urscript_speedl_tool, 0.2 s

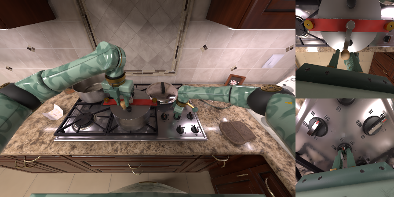R 203 562 401, -1 100 0, -51 0 -86, 13. L -113 334 304, 0 100 0, 97 0 -22, 31. Base. Head 0 45. Camera 597, 0 71 71, 100 0 0

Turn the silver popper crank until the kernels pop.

speedl(in_tool([0.000, 0.000, 0.000, 0.00, 0.00, 0.00]), a=5) # right
rq_move(255) # right
speedl(in_tool([0.012, -0.105, -0.002, -0.03, 0.01, 1.32]), a=5) # left
rq_move(183) # left
set_base([0.000, 0.000, 0.00])
set_head([0.00, 0.00])
